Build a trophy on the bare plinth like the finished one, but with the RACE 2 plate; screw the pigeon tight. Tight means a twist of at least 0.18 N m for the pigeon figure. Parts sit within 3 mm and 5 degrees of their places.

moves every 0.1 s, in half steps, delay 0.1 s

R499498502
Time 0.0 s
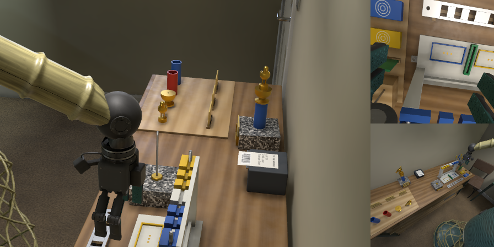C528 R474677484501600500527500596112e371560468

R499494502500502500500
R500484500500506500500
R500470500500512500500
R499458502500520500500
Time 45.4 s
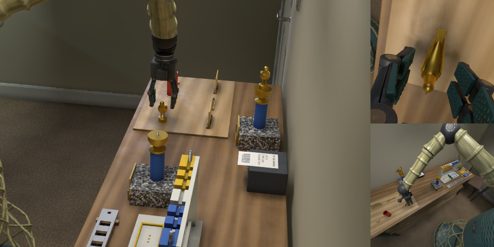C528 R489714692500600500599500486058e475572608

R500526500
R498512499
hold
hold
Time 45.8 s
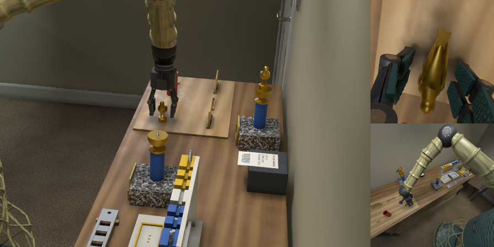C528 R489721692500600500599500486058e475576611

R500498500500500500463
hold
hold
hold
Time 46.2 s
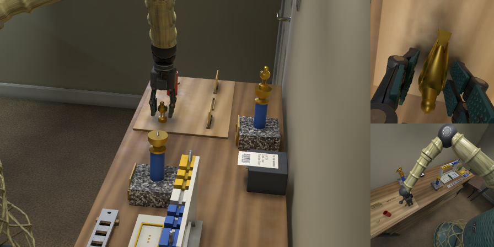C528 R489721692500600500599500486034e475576611

hold
hold
R500486500
R500468500
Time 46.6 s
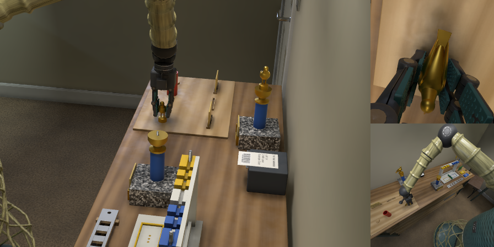C528 R489720692500600500599500486030e475576611

R500442496500496500500
R501420487500492500500
R501408470500490500500
R501408453500490500500e481438431
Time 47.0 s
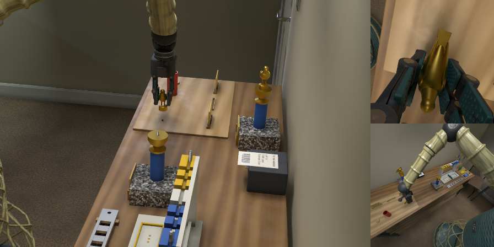C528 R490706690500600500600500490030e474569605

R502418434499488502500e482444418
R501428423499486502500
R503442413499486502500
R504452405497486501500
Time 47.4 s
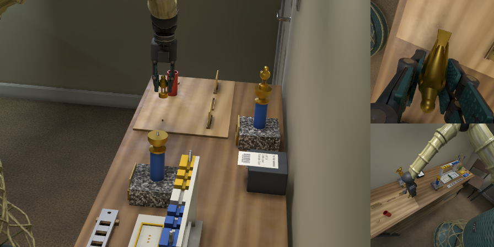C528 R490689675500600501600500500030e470556587

R504460401497484501500
R503464398498484499500
R501466396500484500500
R503468396499484502500e464490392
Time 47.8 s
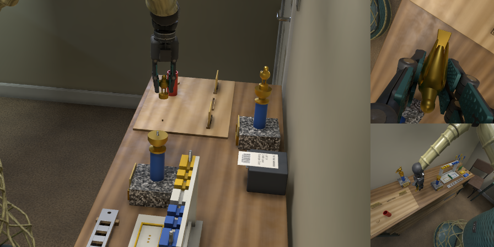C528 R491680654501600501599499512030e465551564

R503468396497484501500
R503468398497484501500
R504468399498486499500
R503468396498486499500
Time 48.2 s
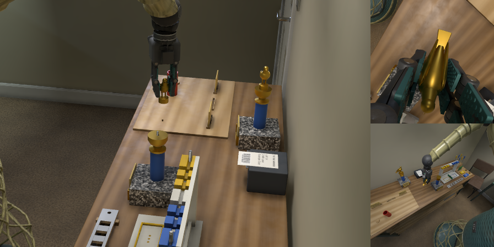C528 R491673631500600501597500524030e456550539

R503468396497486501500
R503468398497486501500
R503470403497486501500
R503472407497488501500
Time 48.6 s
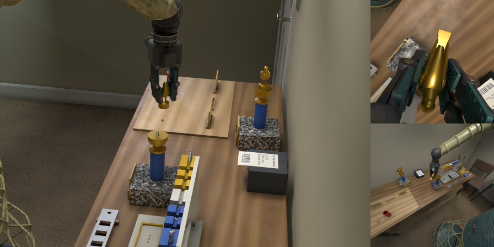C528 R492666608500600501594499534030e444554516

R504474418498492499500
R503478430498494499500
R502482445497494501500
R501486458497496501500
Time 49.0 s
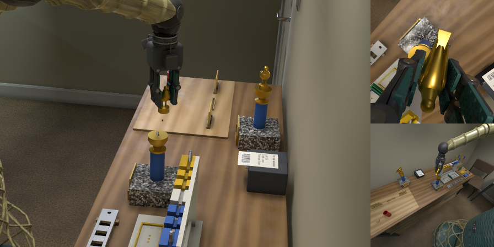C528 R492660591500600501592499540030e432560498

R501492470
R502494484498498499500
R500496494
hold
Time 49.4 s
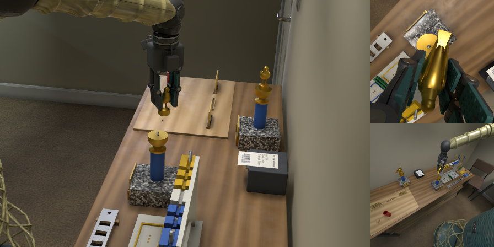C528 R493659586500600500591500542030e427563493

hold
hold
hold
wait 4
R495510502502500501500
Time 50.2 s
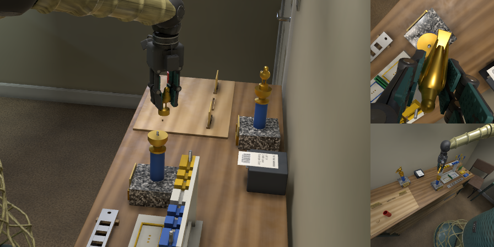C528 R493659586500600500591500542030e427563493

R488522504
R483540506502500501500
R480552507
R487548506
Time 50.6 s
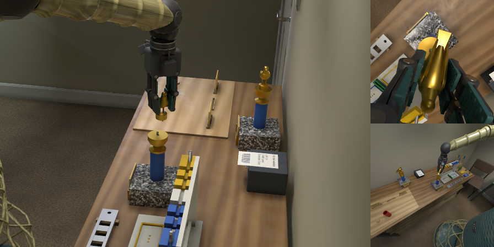C528 R490664586500600501591500542030e428565492

R495534502
R497524501
R497518501
R499514502
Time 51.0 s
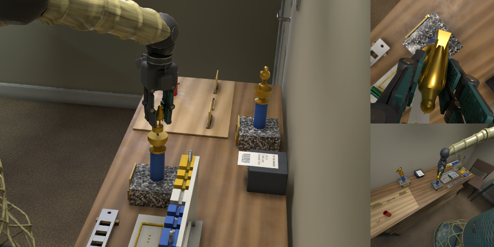C528 R489673587500600501591500542030e430567493

R499512502
R500506500
hold
hold
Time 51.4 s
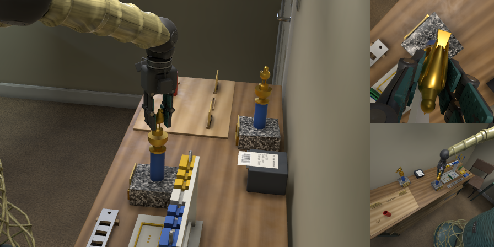C528 R489675587500600501591500542030e431568494

R498504499500542500500
R498504499501584498500
R498504499501598498500
R498504499500600500500
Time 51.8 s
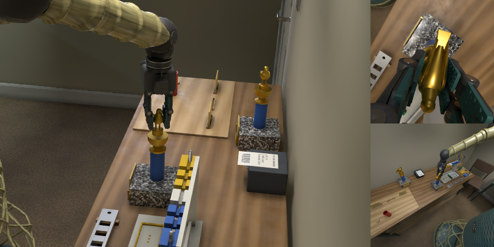C528 R489675587500600501599500512030e431566494

R498504499500602500500
R498504499498602499500
R498504499498600499500
R498504499498600499500
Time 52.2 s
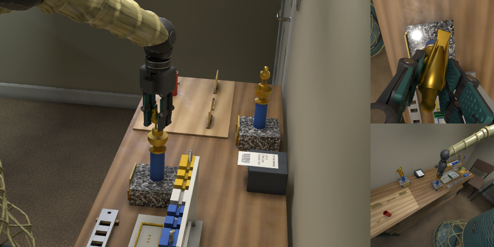C528 R489675587501600501581500441030e431561497

R498504499498600499500
R498504499498604499500
R498504499498606499500
R498504499497604501500
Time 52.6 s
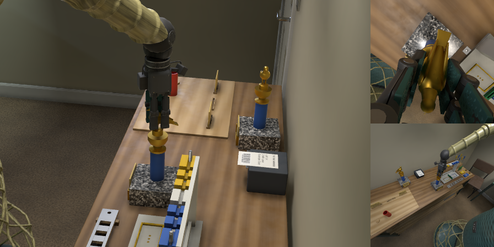C528 R488675587502600501517500401030e431554502

R498504499497606501500
R498506499497608501500
R498506499497610501500
R498506499497610501500
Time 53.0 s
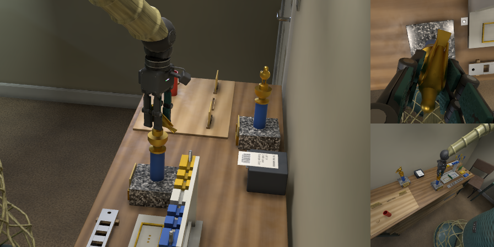C528 R489675587501600500441501419030e432545510

R498506499497612501500
R498506499497612501500
R498506499497606501500
R498506499497586503500
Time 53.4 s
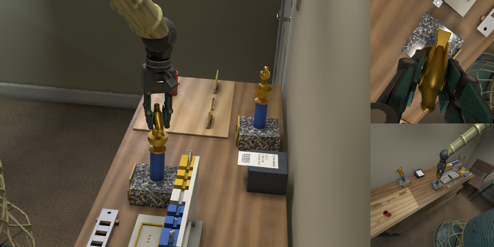C528 R489675588501600500401501489030e432535522

R498506499497564503540e507462565
R498506499499530502540
R498504499499494502540
R501500498500448500540
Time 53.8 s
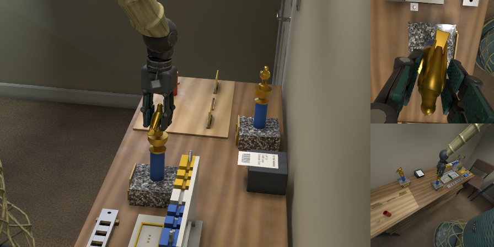C528 R489676588499600499406500535046e433528532

R501498498500410500527
R498500499500394500500
R499500502500392500500
R499500502500392500500
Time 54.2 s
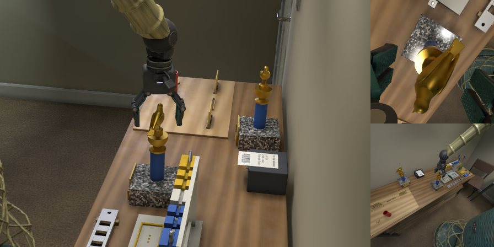C528 R489675587500600499402499478096e433535522

R499500502500392500500
R500500500502394501500
R500498500502396501500
R499498502500398500500
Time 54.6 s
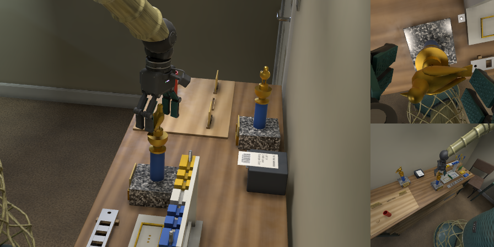C528 R489676587501600499450499413096e433545510

R499500502500398500500
R499500502500396500500
R499500502502396501500
R499500502502398501500
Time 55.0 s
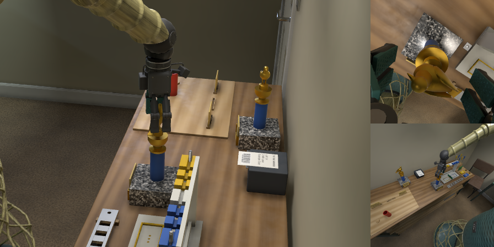C528 R489675587501600500526499403096e432554503

R500500500500398500500
R499500502500396500500
R497500501499398502500
R499500502500398500500
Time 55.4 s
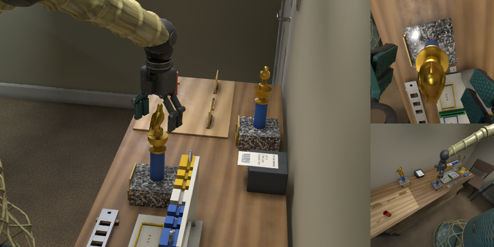C528 R489676587501600501587500451096e432561498

R500500500500396500500
R500498500500396500500e500540478
R499500502500398500500
R500500500500398500500
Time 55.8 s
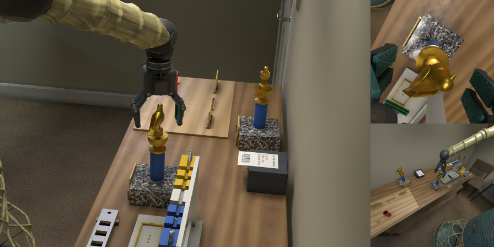C528 R489675587500600501596500527096e432568494

R497500501500398500500
R499498502500396500500
R499498502500396500500
R500500500500398500500
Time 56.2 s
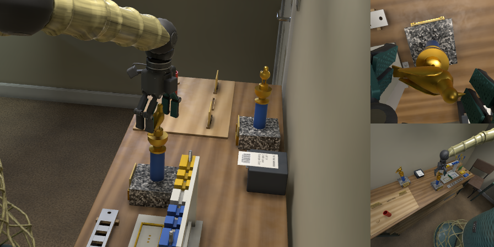C528 R489675587500600500549500587096e432572492

R500500500500398500500
R499500502500400500500
R497500501500418500500
R497498501500440500500
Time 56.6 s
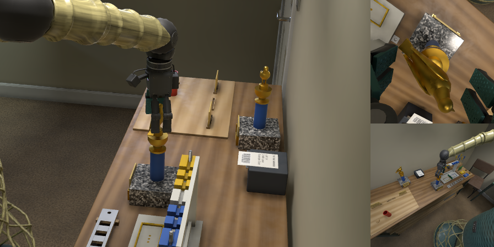C528 R489676587500600500473500596096e432575491

R499498502500468500500
hold
hold
hold
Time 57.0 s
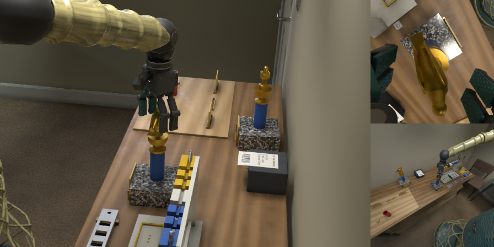C528 R489676587500600500447500585096e432575490

R500500500500500500460
R500500500500500500460
R499500502500500500460
R497498501500500500460
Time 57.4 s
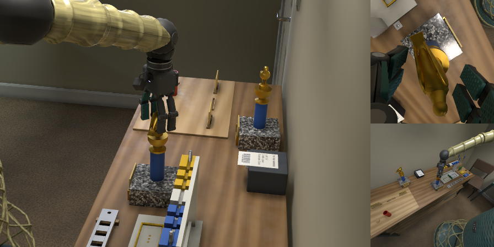C528 R489676587500600500447500585061e432575490

R497498501500500500467
hold
hold
hold
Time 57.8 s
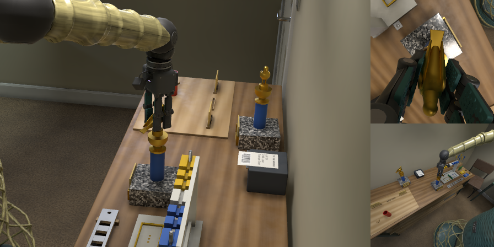C528 R489676587500600500447500585030e432575491

R500500500500524500500
R500500500500566500500e500484506
R500500500500594500500
R498500499500602500500
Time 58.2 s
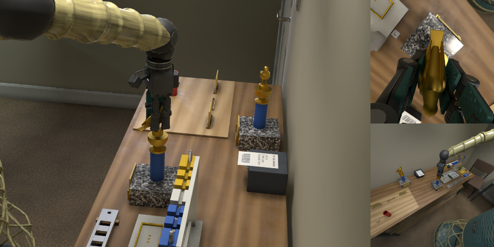C528 R489676587500600500477500597030e432574491

R498500499500604500500
R498500499498604499500
R498500499498604499500
R498500499500604500500
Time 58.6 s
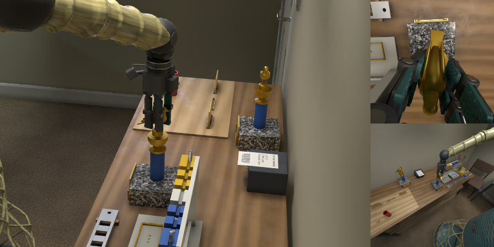C528 R489676587500600500553500585030e432570493

R498500499500604500500
R498500499498602499500
R498500499498604499500
R498500499498604499500
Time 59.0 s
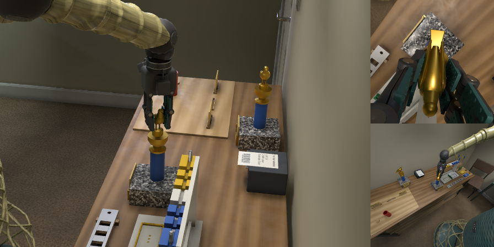C528 R489676587500600500597500522030e432566495

R498500499500604500500
R498500499500602500500
R498500499498602499500
R500500500498604499500
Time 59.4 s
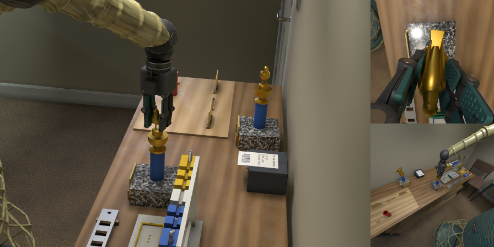C528 R489676587500600501585500447030e432561498

R500500500498604499500
R500500500498604499500e501458530
R500500500497604501500
R500500500497602501500
